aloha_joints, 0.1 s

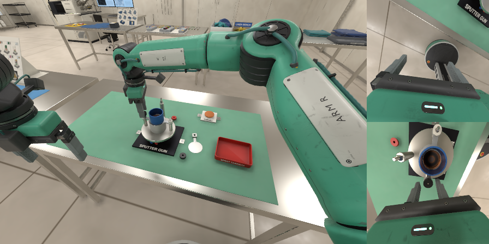R joints 112 -7 -109 66 -61 81 154, 601 148 142, -1 -1 -100, -100 -4 1, 40. L joints 107 72 -76 138 116 -106 70, 347 299 207, 0 0 -100, 0 -100 0, 110. Torso joints 546. Camera 138 0 501, 74 -2 -68, -3 -100 0
[1.860, 1.254, -1.326, 2.405, 2.027, -1.842, 1.226, 1.00, 1.952, -0.124, -1.906, 1.153, -1.060, 1.411, 2.695, 0.36, 0.546]

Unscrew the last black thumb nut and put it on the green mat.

[1.860, 1.255, -1.326, 2.405, 2.026, -1.842, 1.225, 1.00, 1.946, -0.124, -1.912, 1.159, -1.063, 1.402, 2.716, 0.00, 0.546]
